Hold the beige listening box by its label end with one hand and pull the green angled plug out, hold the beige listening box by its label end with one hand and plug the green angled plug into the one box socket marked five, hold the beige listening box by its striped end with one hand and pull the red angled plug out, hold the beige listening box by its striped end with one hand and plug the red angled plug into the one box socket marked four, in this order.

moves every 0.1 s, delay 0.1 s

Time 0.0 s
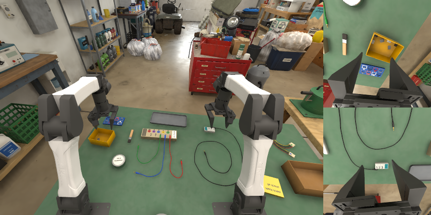C541 R572635372499600497400499500075 L423637373500600499400500500075

hold
R496501501502496501500 L506500500501500500500
R488502502504491504500 L516501500502500500500
R480503503506484506500 L528502501503501500500
R471503505509478508500 L539502502504502500500
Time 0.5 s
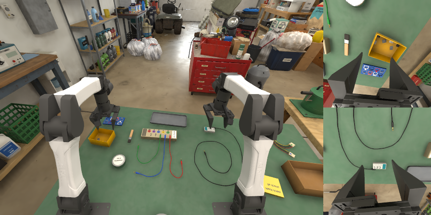C541 R568636373495600501401495489075 L429638373500600500400500501075

R467504505512475510500 L546502503505501500500
R467505503512474511500 L549502502506501500460
R468505502512474510500 L548501501506501500460
R467505503512473510500 L548502500506501500460
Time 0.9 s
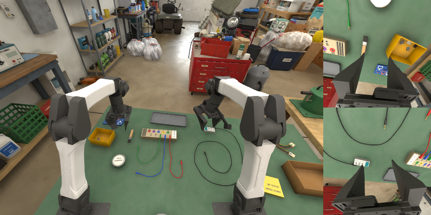C541 R556638375482598510410487459075 L446639374501600506400501503052

R467504503512473510500 L548503500506501500481
R467505503511474510500 L548504501506502500500
R468505503511474510500 L547506502505502501500
R468505502512474511500 L546507503505501501500
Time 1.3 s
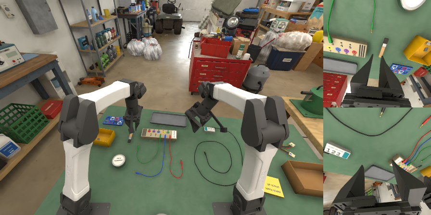C541 R543641376464592515433486427075 L465640374502599514400501505022

R468505502512474511500 L546507503505501500500
R467507501512473511500 L548506503506502500500
R469507502511475510500 L544506502505502500500
R473507501510477508500 L538506501504501500500
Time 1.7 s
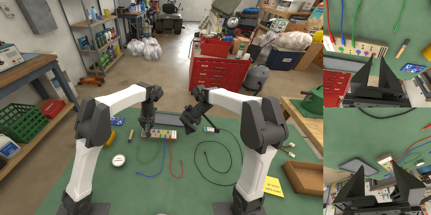C541 R530644377444582512469493405075 L485643374502598522400500507022

R478507501508481507500 L530506501503501500500
R483508500505485505500 L523505501503501500500
R488507499503491504500 L515504501
R494505499501496502500 L507503501
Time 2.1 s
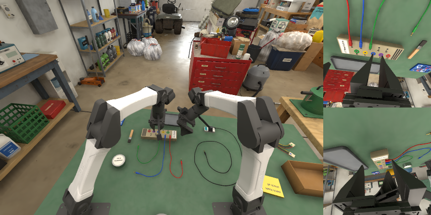C541 R523645378436577507489500401075 L495644374502597525400500508022

hold
L501501500
hold
R493506499 L503504499500500499500
R486513498501500502500 L507508497500501497500
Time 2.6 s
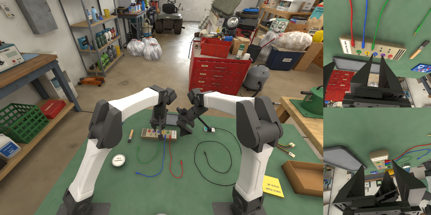C541 R522646378436576507490501401075 L496644374503597526400501508022

R482521496502501503500 L508511495500501496500
R484526495 L508509494500501495500
R488525496 L506506495
R493520499 L505504497
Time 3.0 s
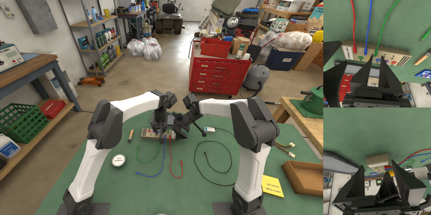C541 R515655377434574509489502401075 L498649372508597525401506510022

R496514499 L503502498
L502499499
hold
R501504499499501499460
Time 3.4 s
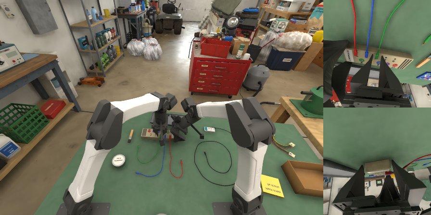C541 R514657377433574509489503401075 L499651372508596525401506510022

R501504499499501499460
R500504499500500500460
R500504499500500500490
R499504498500500500490
R499504498499499499490
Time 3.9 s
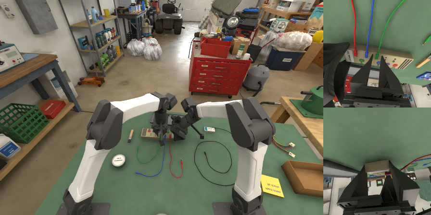C541 R515657377434574510488503401059 L499651372508596525401506510022

hold
R500504499500500500500
hold
hold
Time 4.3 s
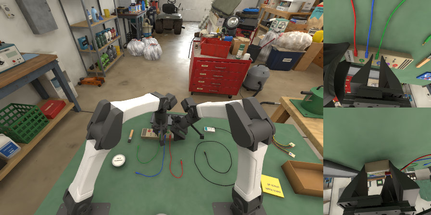C541 R515657377434574510488503401059 L499651372508596525401506510022

hold
L502498501501500498500
L502498502
L502499502502501499500
L501498502
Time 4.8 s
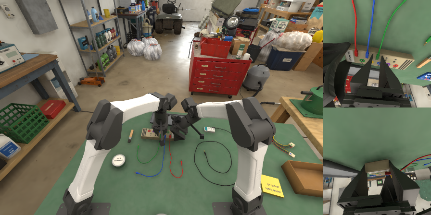C541 R514657377434574510488503401059 L499651373509596526401507510022

L500498502501500499478
hold
L501498501
hold
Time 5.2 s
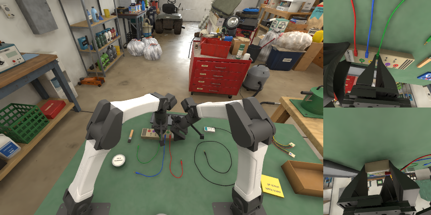C541 R514657377434574510488503401059 L499651373509596526401507510007

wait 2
R508515491496500494500 L503495503502500497500
R516525483492501490500 L505491505503500495500
R525535474488502485500 L508486507505500494500
R533544465484503480500 L511480510507501493500
R542554458480504476500 L512473514508500492500
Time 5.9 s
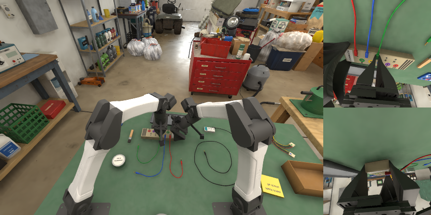C541 R515658376435575509487501401059 L499650373510596527401508510006

R549562452478504472500 L515467517510500490500
R550563450477504471500 L517462517511500489500
L517459517
L517458517
hold
L517464517
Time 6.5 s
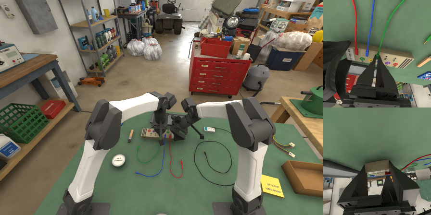C541 R515658376435575509487501401059 L499649373510596526401508510006

hold
hold
hold
L507488506504500495500
